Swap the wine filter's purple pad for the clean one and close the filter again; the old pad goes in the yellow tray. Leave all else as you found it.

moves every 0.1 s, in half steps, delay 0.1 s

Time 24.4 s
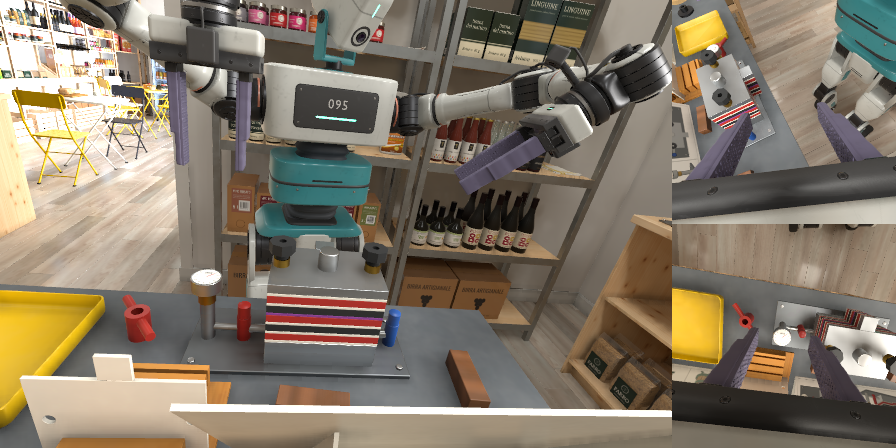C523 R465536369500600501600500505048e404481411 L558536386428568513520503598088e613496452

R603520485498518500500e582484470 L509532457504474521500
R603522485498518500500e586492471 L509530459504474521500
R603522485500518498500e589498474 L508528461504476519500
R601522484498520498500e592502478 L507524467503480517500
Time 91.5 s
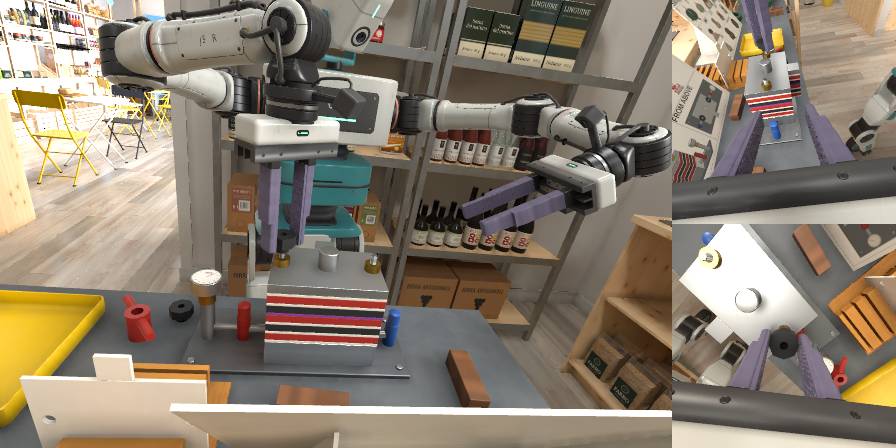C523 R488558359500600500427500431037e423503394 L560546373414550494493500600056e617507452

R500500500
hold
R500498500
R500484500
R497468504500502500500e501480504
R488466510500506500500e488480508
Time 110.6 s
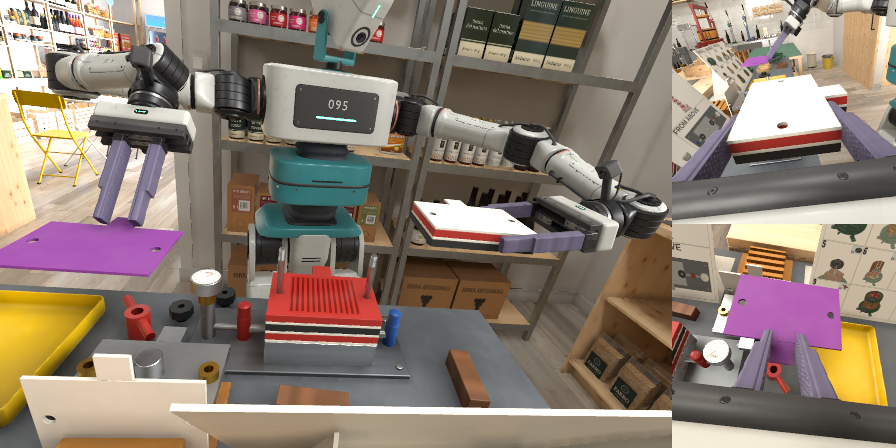C523 R428554354505570429400500493031e364519449 L567550377402517493493500600110e618523453

R397504495e486538575
R397508493498500500500
R404516492
R418540493
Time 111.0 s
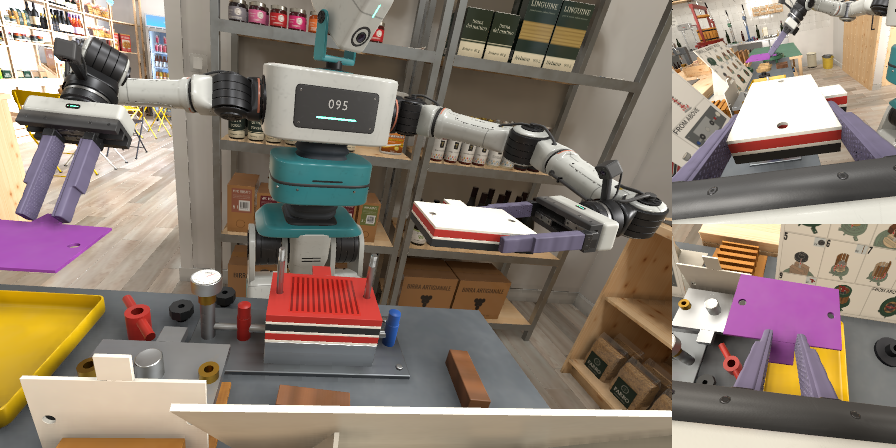C523 R405555352506570428400501493031e362526464 L567550377402517493493500600110e618523453

R437562491
R461582490e500508520
R484590490e502508502
R498584491
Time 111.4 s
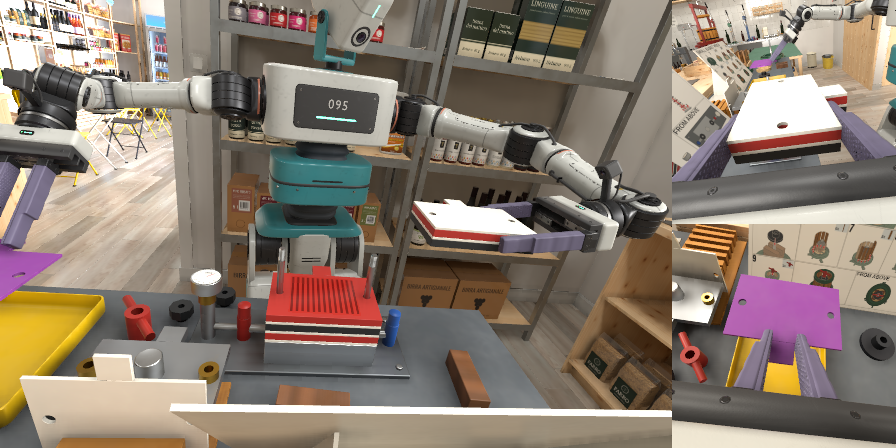C523 R394568350506570428400500493031e362528468 L567550377402517493493500600110e618523453

R502572492
R501558496
R501544496
R500524498
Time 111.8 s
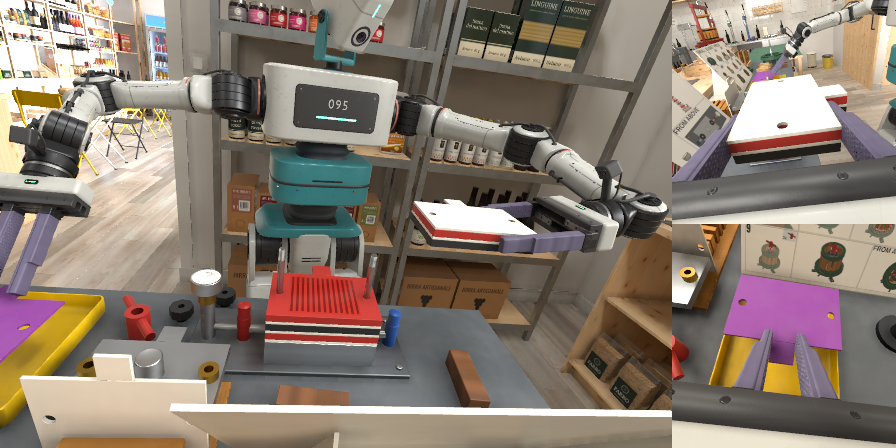C523 R393585348505569428400500493031e362527466 L567550377402518493493500600110e618523453

hold
hold
hold
R500500500
R500508500
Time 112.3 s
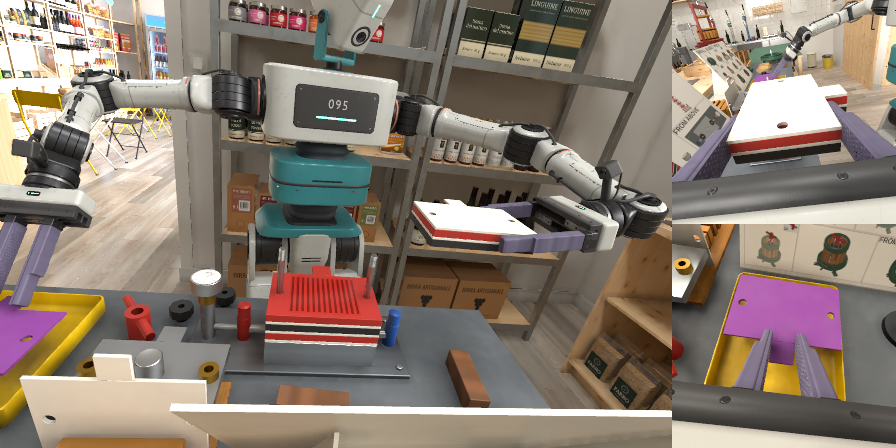C523 R393588348505570428400500493031e362526465 L567550377402517493493500600110e618523453

R500522500
R500532500498498498500
R498538500
R498538502500498500500
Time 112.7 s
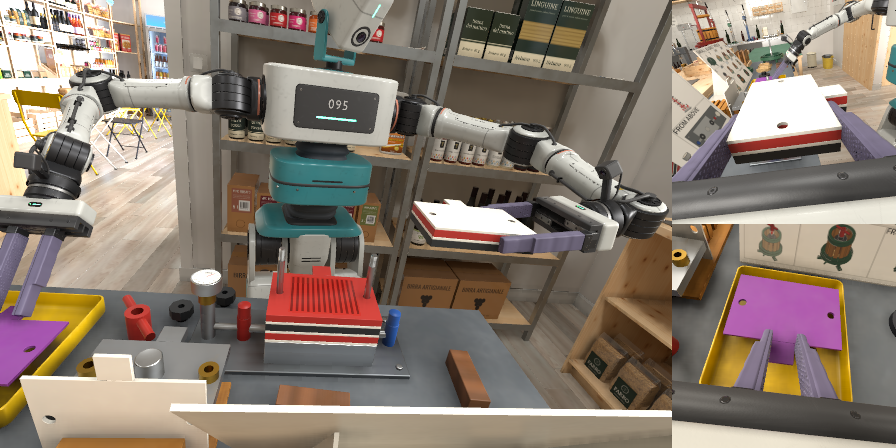C523 R393593348506569428400501492031e362526464 L567550377402517493493500600110e618523453

R500528500
R500516500500500500515e500492488
hold
hold
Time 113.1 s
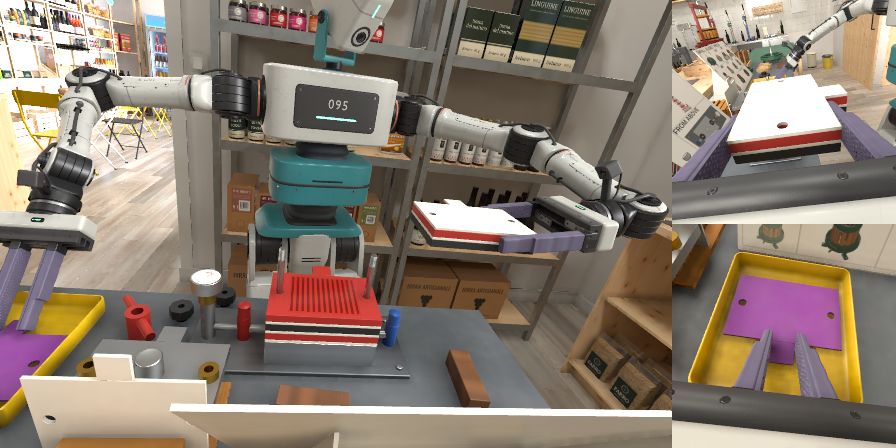C523 R393599348507569428400501492031e362525461 L567550377402517493493500600110e618523453

hold
R500500500
hold
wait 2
R500478502
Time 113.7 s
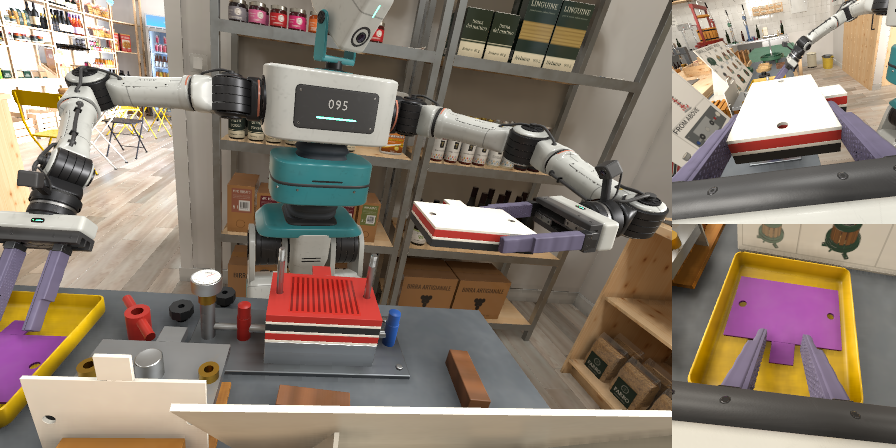C523 R393599348507569428400501492046e362524461 L567550377402517493493500600110e618523453

R499456506
R498440510
R498428510504500501500
R500414512508500500500e501504515
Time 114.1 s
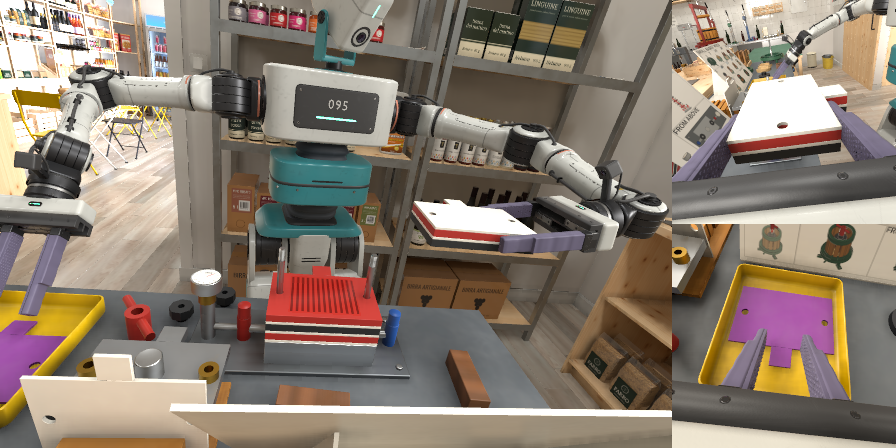C523 R393590349507569428400501492046e362524465 L567550377402517493493500600110e618523453

R501404513512500500500e499502504
R509400508514500501500e500496480
R523408499516500501500e502492453
R541424478516500503500
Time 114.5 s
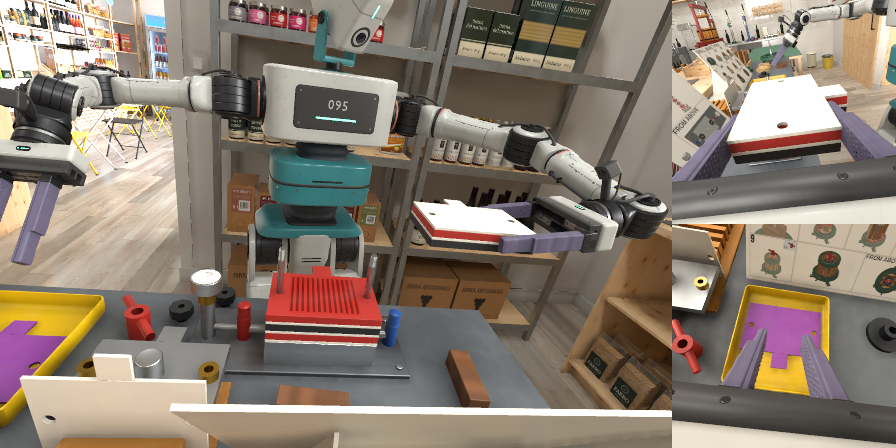C523 R394570352506575434400501492046e362524466 L567550377402518494493500600110e618523453

R561448462516500503500
R574472448514502501500
R582492441514502501500
R584500438514500501500
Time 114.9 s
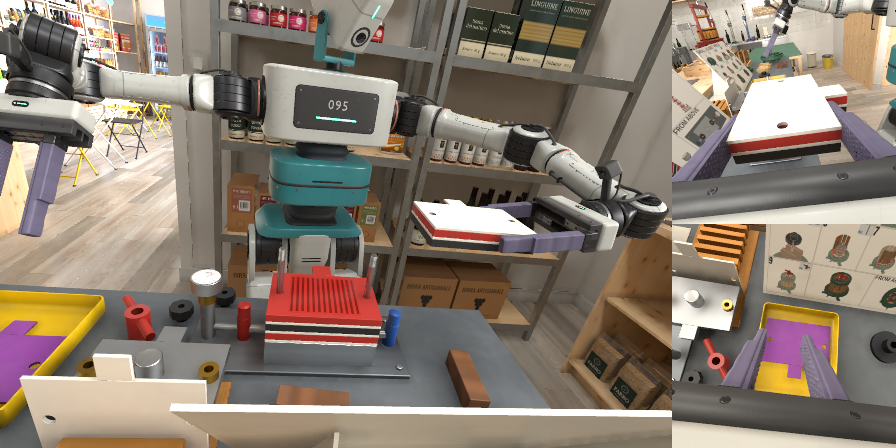C523 R408557342505583445400501492046e368516439 L567550377402518493493500600110e618523453

R584502438514500503500e561464392
R582502439514500503500e570464400
R584500440514500501500e578470408
R584500440514500501500e587478414
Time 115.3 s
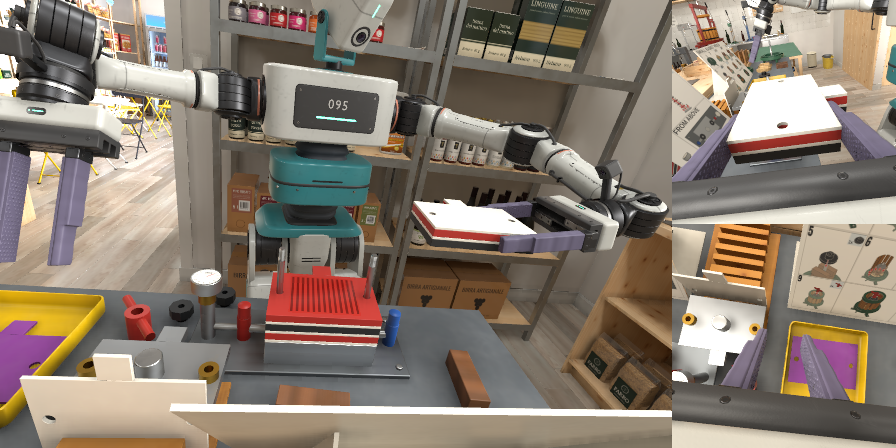C523 R425558330504589454400500492046e379510421 L567550377402518493493500600110e618523453

R582502439512500502500e596482420
R579502443510500502500e600484431
R575502446510500502500e601488446
R563500452
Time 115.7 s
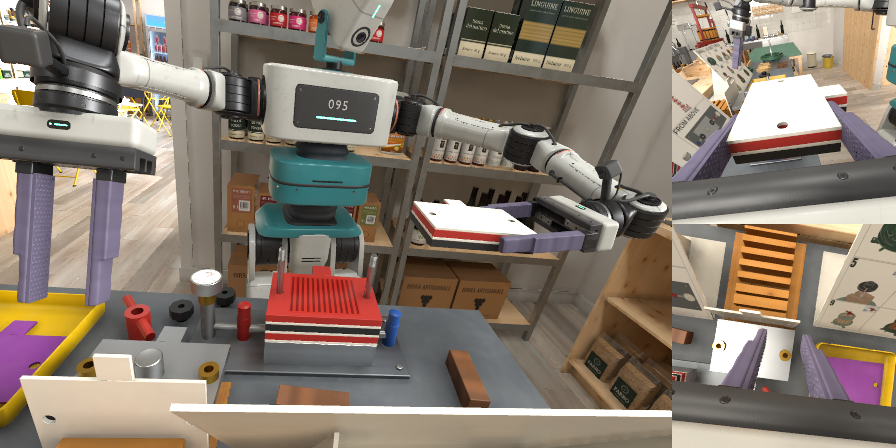C523 R445558315503594465400500493046e406505400 L567550377402518493493500600110e618523453

R549504461
R530512474
R518516483
R508510491
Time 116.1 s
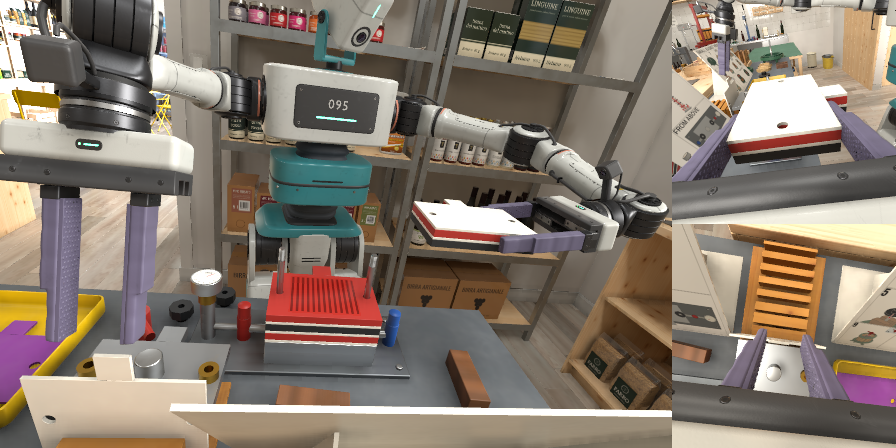C523 R455560308502594467400500493046e417506396 L567550377402517493493500600110e618523453

hold
hold
hold
hold
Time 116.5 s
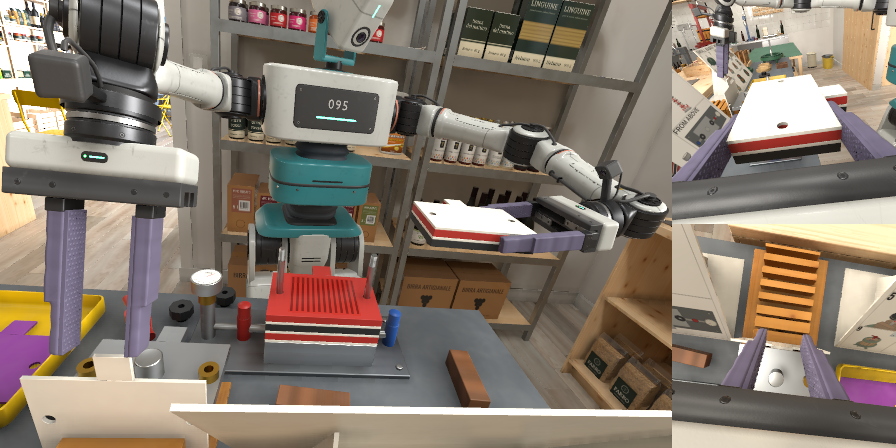C523 R456561307502594466400500493046e418506395 L567550377402517493493500600110e618523453

R500516500
R500532500502502498500
R500536500
R500526500
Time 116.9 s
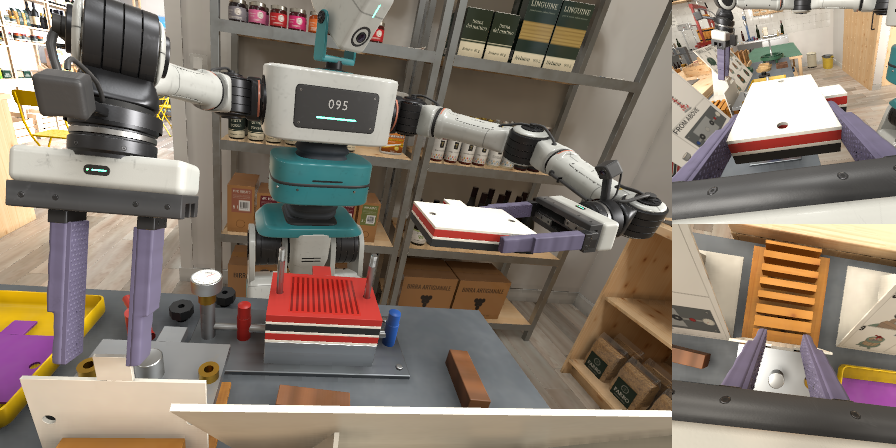C523 R456565307502594466400500493046e418508395 L567550377402517493493500600110e618523453

R500514502
hold
hold
R498500500500500500460
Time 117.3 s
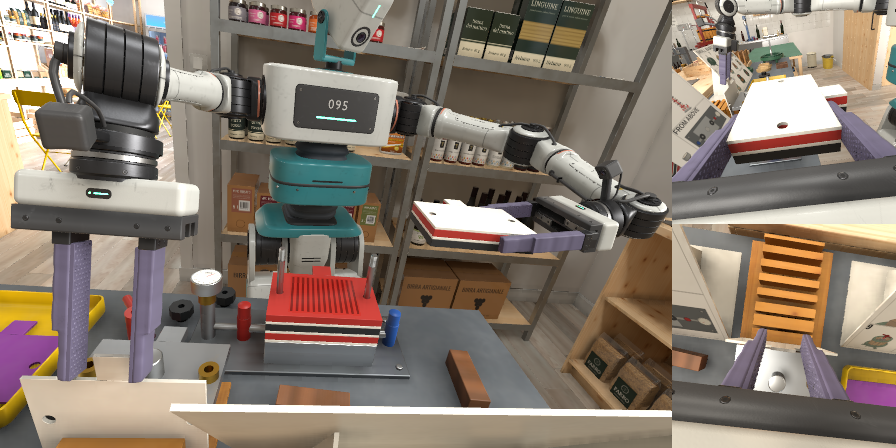C523 R456568307502594467400500493046e417510395 L567550377402517493493500600110e618523453

R498500500500500500460
R500500500500500500460
hold
R500500500500500500460
hold
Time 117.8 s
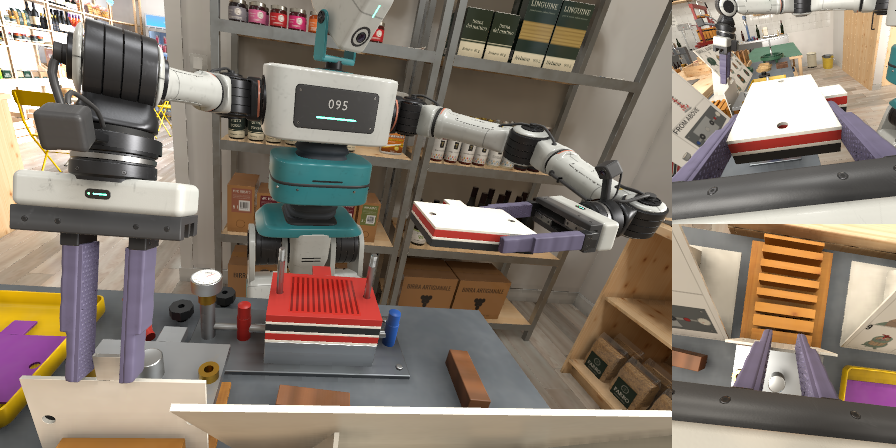C523 R456568307502594467400500493031e417510395 L567550377402517493493500600110e618523453

hold
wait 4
R500488500
R500478500
R500466502
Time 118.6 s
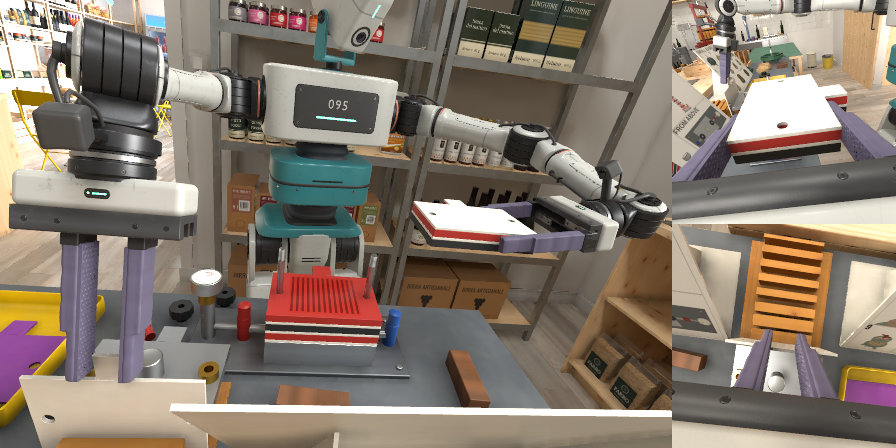C523 R456568307502594467400500493031e417510395 L567550377402517493493500600110e618523453

R500458502
R500450500
R500444500498500502500
R499446504486500499500e468474516
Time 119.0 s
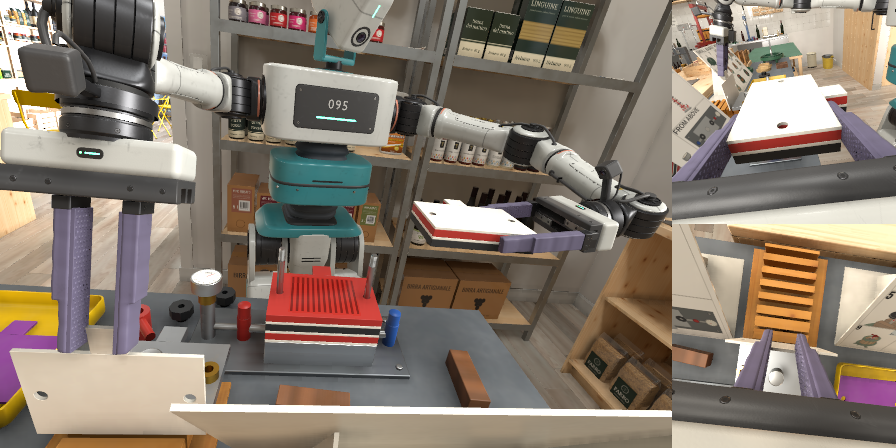C523 R456559307503594467400500493031e419506395 L567550377402517493493500600110e618523453

R498452508472500498500
R494464521466500497500
R493476531466500497500
R495488536466500497500
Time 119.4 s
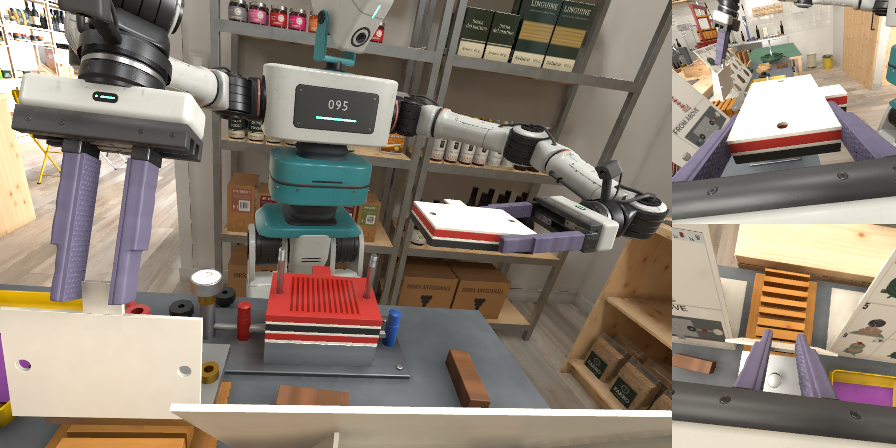C523 R455548309503586450400500494031e406502400 L567550377402517494493500600110e618523453

R496496538466498497500
R496498540466498497500
R493498542466500497500
R493496542466500497500
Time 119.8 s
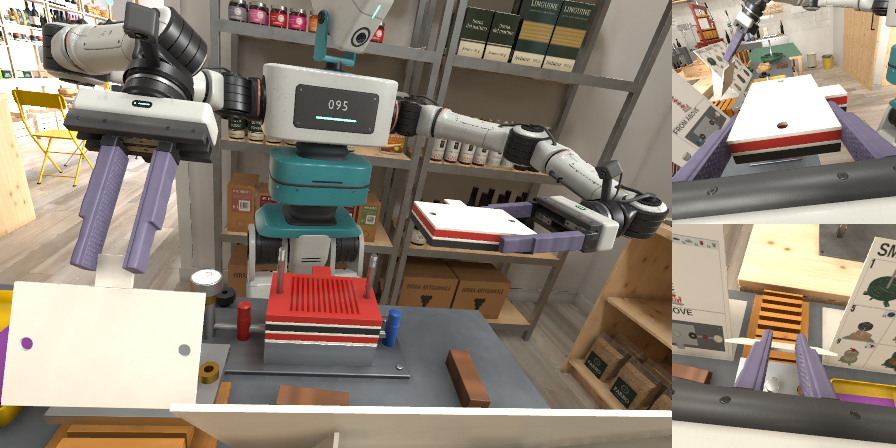C523 R454546317505569428400500494031e390506410 L567550377402517494493500600110e618523453

R494496540468498497500
R494496540466498497500
R495496542466500497500
R497494542465500499500
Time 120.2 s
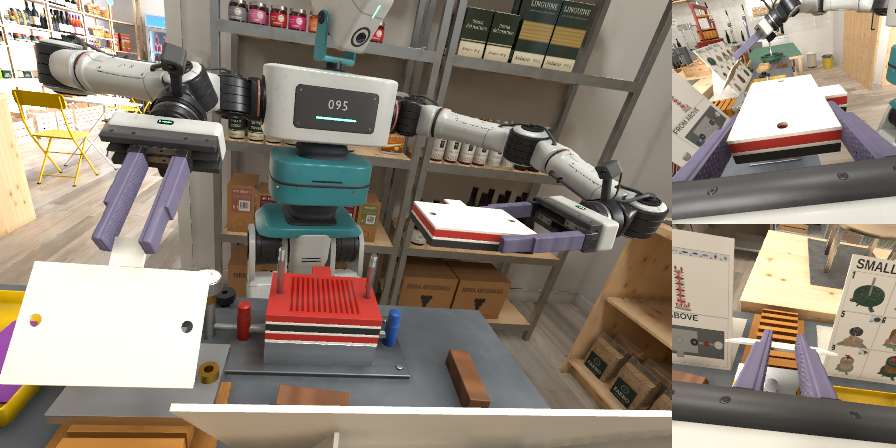C523 R452545326507548412400500493031e380512419 L567550377402517493493500600110e618523453

R500494541465500499500
R502496541464500497500e494518511
R506494540464500497500e498518502
R511492537464500499500
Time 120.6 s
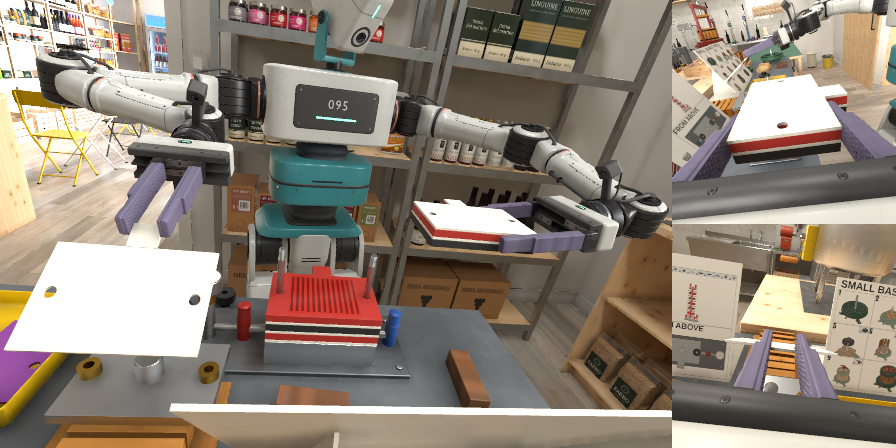C523 R452545336507523403400500493031e376518423 L567550377402517493493500600110e618523453

R513494533465500499500
R519494539464500497500
R519494545464500497500
R523496546464500497500
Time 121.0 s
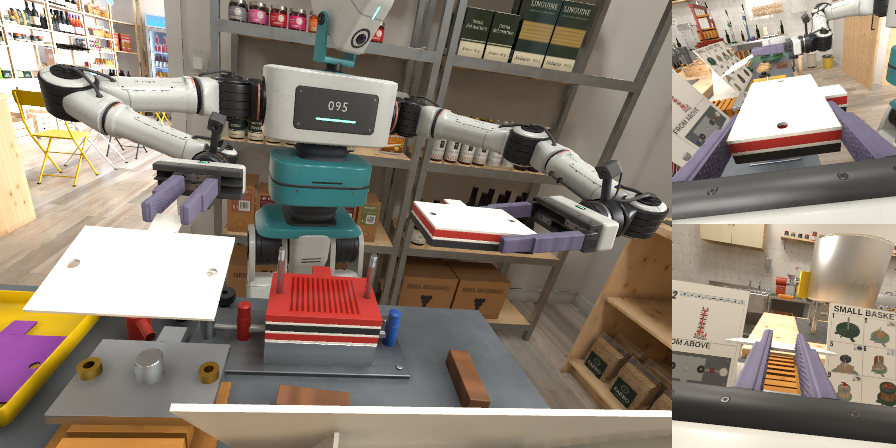C523 R455544345507496400400500493031e379524420 L567550377402517493493500600110e618523453

R527496545466500497500
R539500549472500498500
R553506552480500500500e558562467
R569512551490500500500e564580477
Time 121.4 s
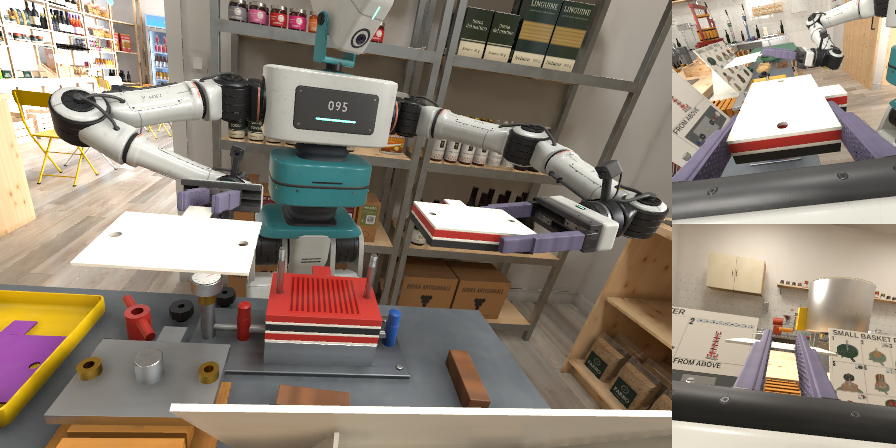C523 R462543355507471405400501492031e388533412 L567550377402518493493500600110e618523453

R581514552496500499500e572594486
R585516551e576600499
R585516551e577598514
R582516548e574594528
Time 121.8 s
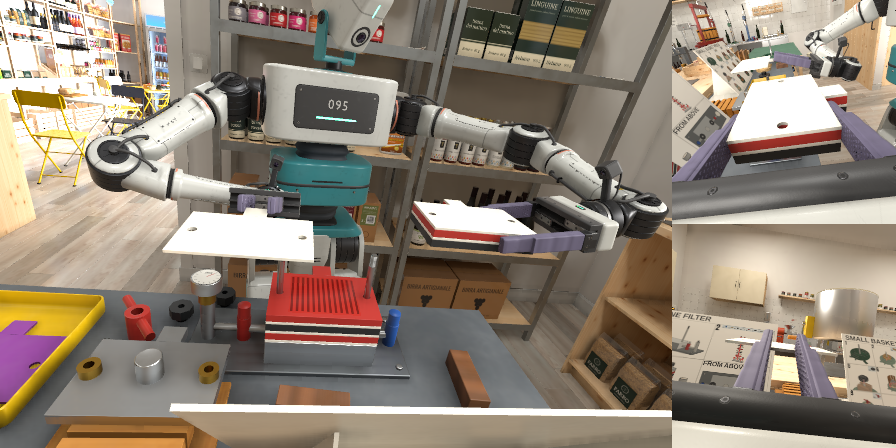C523 R481547368506467406400501493031e409559410 L567550377402517493493500600110e618523453

R577516543e568588539
R567516532e558574543
R557516522e546558542
R544516513e535542538
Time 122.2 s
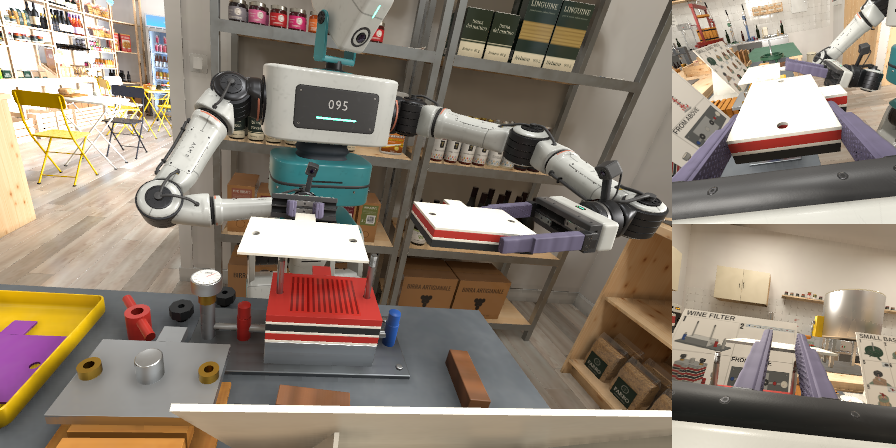C523 R496550376506467406400501493031e420573416 L567550377402517494493500600110e618523453

R533514509e524530532
R518508504e513516517
Re503504505
hold
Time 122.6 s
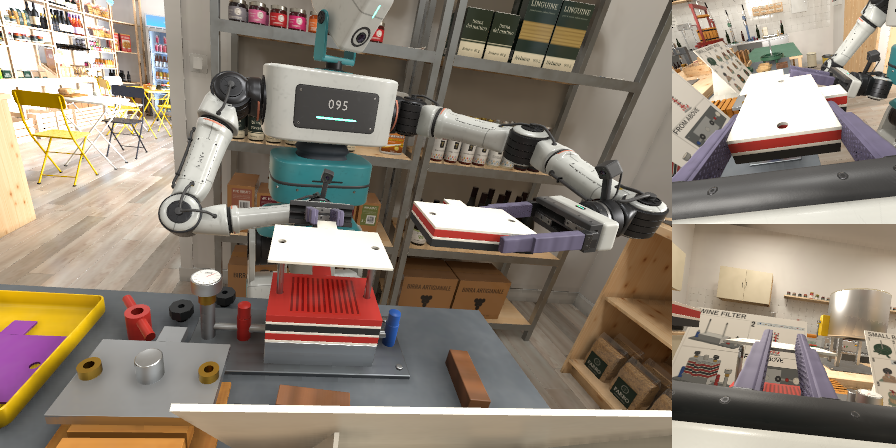C523 R503553378507467406400501492031e426580423 L567550377402517493493500600110e618523453

hold
R500504502
R499510504
R500514502
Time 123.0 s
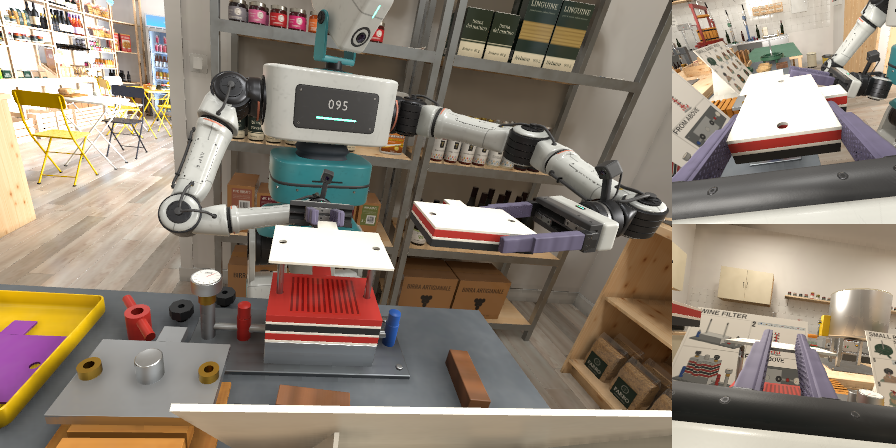C523 R503553378507467406400500492031e426580423 L567550377402517493493500600110e618523453

R500512500
R500506500
R500502502
hold
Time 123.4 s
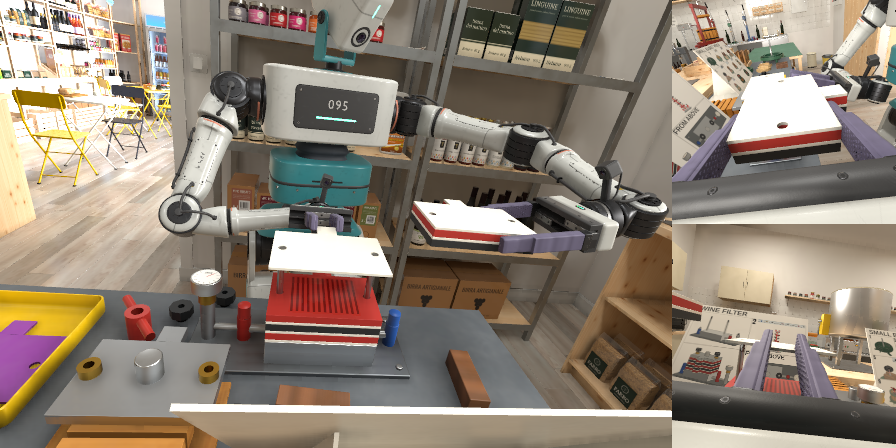C523 R503556378507467406400500492031e425581424 L567550377402517493493500600110e618523453

hold
R500512500
R500526500
R500532500
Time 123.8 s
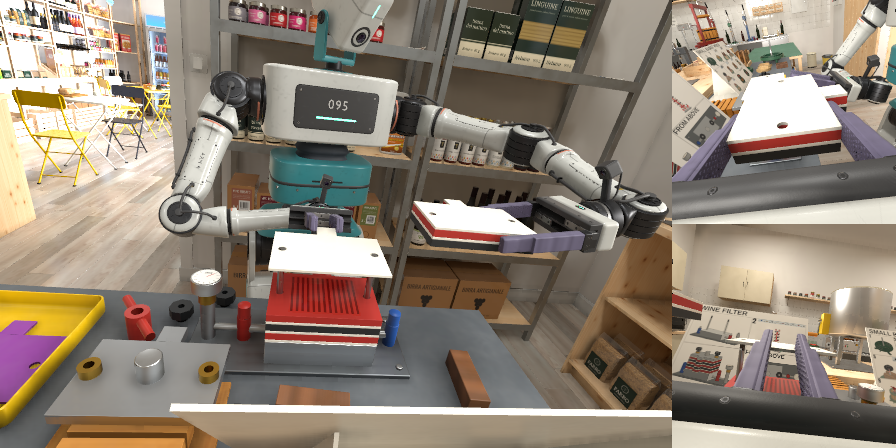C523 R503558378507467406400501492031e425581425 L567550377402517493493500600110e618523453

R500532500
R500532500
R500534500
R500534500
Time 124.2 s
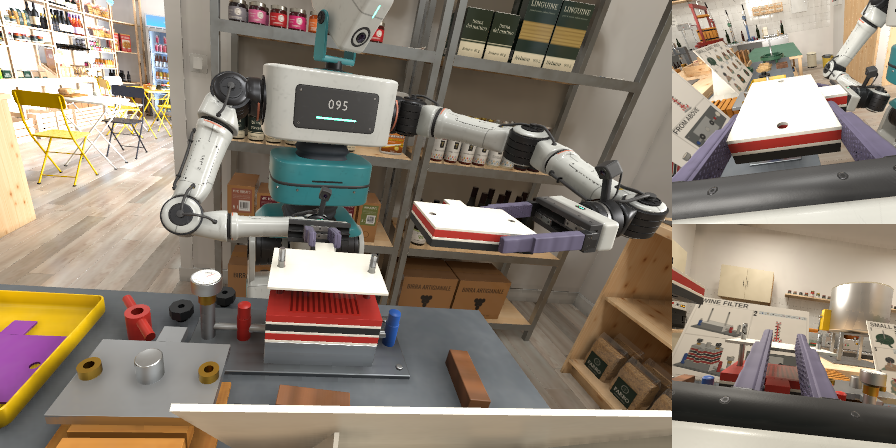C523 R503564378507466406400500492031e425582426 L567550377402517493493500600110e618523453

R500532500
R500528500e505502503
R500522500e504500501
R500512500e502500500
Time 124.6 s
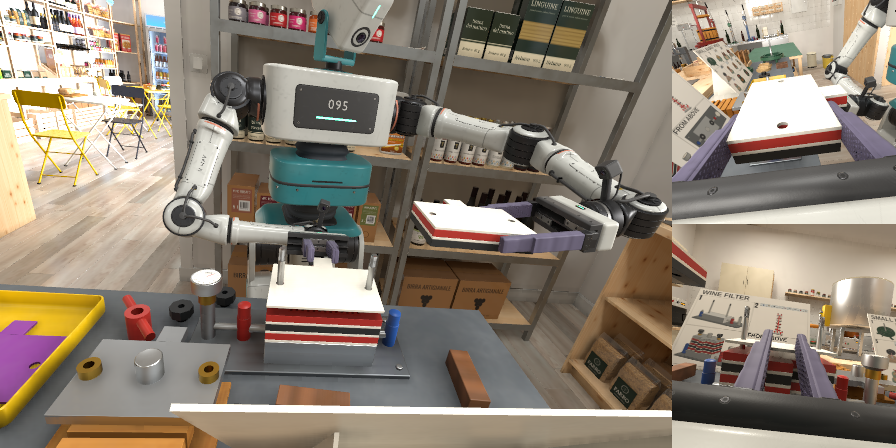C523 R503572378507466406400501492031e425583428 L567550377402517493493500600110e618523453

hold
hold
hold
R498500500500500500521
hold
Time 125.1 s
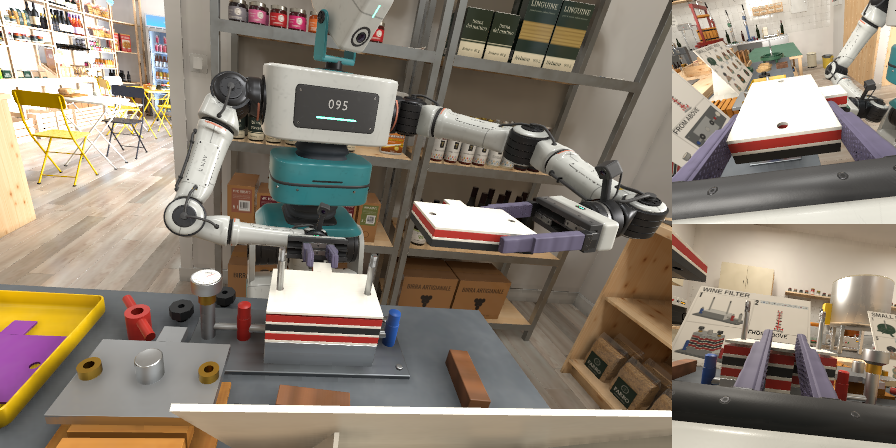C523 R503573378507467406400501492031e426583428 L567550377402517493493500600110e618523453

hold
hold
hold
hold
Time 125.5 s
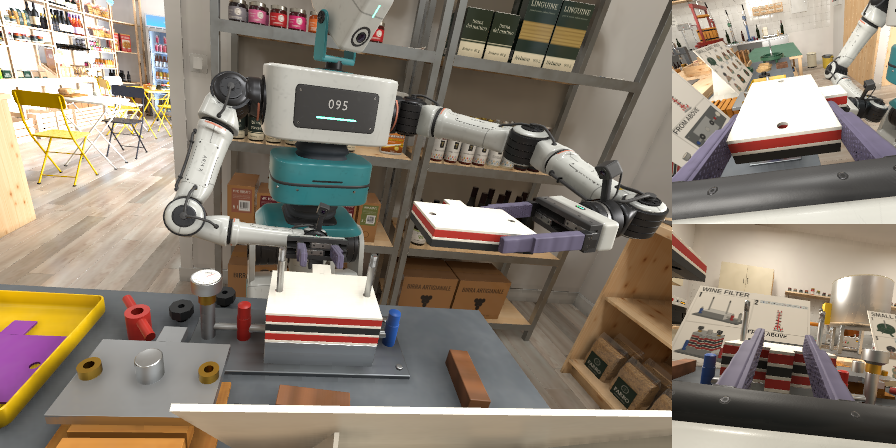C523 R503573378507467406400501492052e425583428 L567550377402517493493500600110e618523453

R499488504
R494470507e491506512
R483454505e478504516
R465446501e465492501
